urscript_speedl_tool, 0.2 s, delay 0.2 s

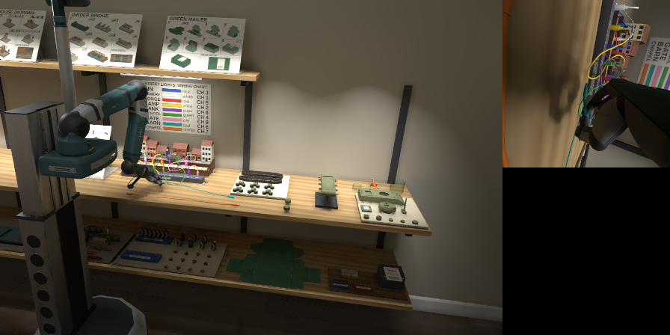R -428 789 1846, 77 62 18, -23 1 97, 2, tips 18 35 106, 18 58 107, 6 45 63. Base. Camera 822, 1 35 94, 100 -4 0

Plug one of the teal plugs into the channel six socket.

speedl(in_tool([-0.076, 0.040, -0.099, 0.04, 0.73, 0.93]), a=5)
rq_move(255)
set_thumb([0.000, 0.000, 0.000])
set_index([0.000, 0.000, 0.000])
set_middle([0.000, 0.000, 0.000])
set_base([0.000, 0.000, 0.00])
